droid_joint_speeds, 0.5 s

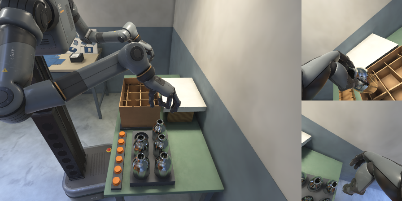R joints -12 56 -1 128 25 -77 55, 478 -403 446, -1 0 -100, 90 -44 0, 62, tips 17 8 123, 27 86 125, 6 86 124, -13 40 67. L joints 8 38 -33 121 14 -73 39, 523 165 387, 1 1 -100, -99 15 -1, 31, tips 16 -22 124, 26 -69 125, 6 -70 125, -14 -43 56. Torso joints 913. Base. Camera 333 -850 832, 17 77 -61, 98 -21 1

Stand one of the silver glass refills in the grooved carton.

[0.00, 0.00, 0.00, 0.00, 0.00, 0.00, 0.00, 0.36, 0.000, 0.000, 0.000, 0.000, 0.000, 0.000, 0.000, 0.000, 0.000, 0.000, 0.000, 0.000, -0.03, -0.04, -0.06, -0.12, -0.08, 0.11, 0.00, 0.83, 0.000, 0.000, 0.000, 0.000, 0.000, 0.000, 0.000, 0.000, 0.000, 0.000, 0.000, 0.000, 0.000, 0.000, 0.000, 0.000]
